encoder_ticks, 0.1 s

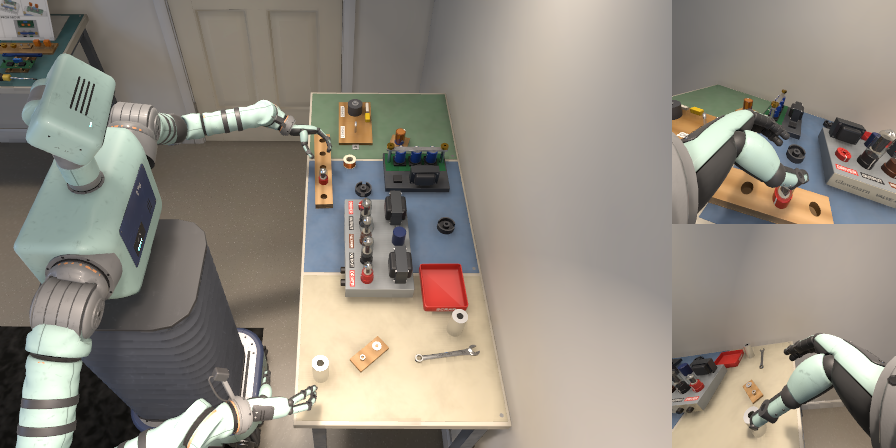R joints -12 61 12 127 83 -47 74, 409 -308 268, 28 77 -57, 94 -34 0, 81, tips 13 -10 103, 18 89 104, 3 90 105. L joints -6 44 15 87 108 -46 26, 449 465 140, 45 -74 -50, -85 -52 0, 47, tips 13 -9 105, 18 -69 105, 3 -69 105. Torso joints 328. Base. Camera 498 -658 1262, 0 60 -80, 100 0 0
1915,2745,2180,3488,2990,1514,2889,81,13,-10,103,18,89,104,3,90,105,1978,2553,2224,3040,3274,1527,2339,47,13,-9,105,18,-69,105,3,-69,105,328,0,0,2048

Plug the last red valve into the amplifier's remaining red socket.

1914,2745,2181,3488,2990,1514,2889,81,13,-10,103,18,89,104,3,90,105,1993,2539,2235,2986,3330,1479,2264,47,13,-9,105,18,-69,105,3,-69,105,328,0,0,2048
